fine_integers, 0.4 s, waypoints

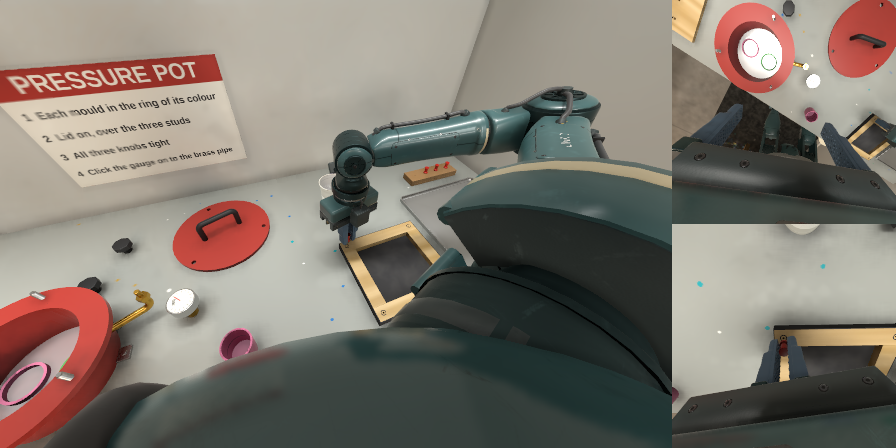R 328 -303 52, 0 0 -100, -13 -99 0, 12. L 395 133 338, 0 0 -100, 0 -100 0, 110. Base. Head -42 47. Camera 88 -53 464, 51 -46 -73, -67 -74 0
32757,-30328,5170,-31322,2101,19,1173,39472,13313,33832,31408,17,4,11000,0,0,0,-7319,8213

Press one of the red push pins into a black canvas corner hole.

32791,-30295,3472,-31323,2103,22,0,39487,13315,33825,31408,18,2,11000,-13,4,0,-7314,8211
